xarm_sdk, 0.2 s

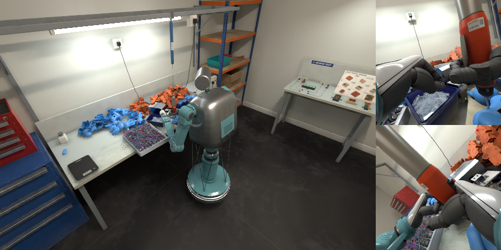R 475 93 157, -1 100 1, 100 1 0, 11, tips 22 7 123, 20 36 108, 6 31 74. L 536 104 122, 49 -55 -68, -82 -1 -57, 0, tips 15 -41 124, 21 -51 125, 4 -49 124. Base. Camera -718 1027 1110, 57 -57 -59, -71 -70 -1
right.set_servo_cartesian([475.3, 92.6, 157.2, 6.6, -89.5, -96.1])
right.set_gripper_position(102)
right.move_thumb(22.2, 6.8, 123.1)
right.move_index(19.9, 35.7, 107.7)
right.move_middle(5.9, 30.8, 73.8)
left.set_servo_cartesian([535.7, 103.5, 122.3, -139.9, -27.2, -110.1])
left.set_gripper_position(0)
left.move_thumb(14.8, -40.8, 123.8)
left.move_index(21.4, -50.8, 125.4)
left.move_middle(3.9, -49.4, 124.4)
base.move(0.0, 0.0, 0.0)

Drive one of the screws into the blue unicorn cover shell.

right.set_servo_cartesian([475.3, 92.6, 148.2, 45.7, -89.6, -135.2])
right.set_gripper_position(114)
right.move_thumb(22.2, 7.0, 123.2)
right.move_index(19.6, 35.7, 108.1)
right.move_middle(6.2, 34.0, 64.8)
left.set_servo_cartesian([535.8, 103.6, 122.4, -139.8, -27.4, -110.0])
left.move_thumb(14.9, -43.5, 123.0)
left.move_index(21.2, -48.5, 124.6)
left.move_middle(4.0, -48.7, 124.3)
base.move(0.0, -0.1, 0.0)
